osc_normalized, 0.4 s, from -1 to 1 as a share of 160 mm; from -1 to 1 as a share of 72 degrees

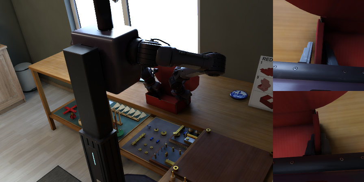R 491 -150 812, 48 -2 -88, -4 -100 0, 9. L 499 77 800, 41 -4 -91, -5 -100 2, 26. Base. Camera -708 -894 1723, 63 60 -49, 64 -76 -12

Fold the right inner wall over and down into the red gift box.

[-0.007, 0.000, -0.011, 0.004, 0.006, 0.000, 0.86, -0.005, 0.013, 0.005, 0.001, -0.015, 0.006, 0.52, 0.003, -0.001, 0.000]
